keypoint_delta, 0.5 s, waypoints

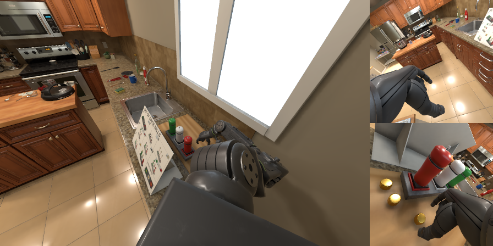R 118 645 515, 0 100 0, -94 0 35, 37, tips 13 5 104, 12 73 105, 6 37 62, -9 34 55, -18 33 50. L -486 368 -240, 18 97 18, 71 0 -71, 37, tips 12 -5 104, 13 -73 106, 5 -37 62, -9 -34 55, -18 -33 50. Base. Head -65 42. Camera 1621, 0 66 75, 100 0 0

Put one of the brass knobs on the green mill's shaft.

R500508499489499505511499497t499510500i500491500m500500500r500500500l500500500 L500500500503500497497500503t500501500i500499500m499501500r500500500l500500500 B500500500
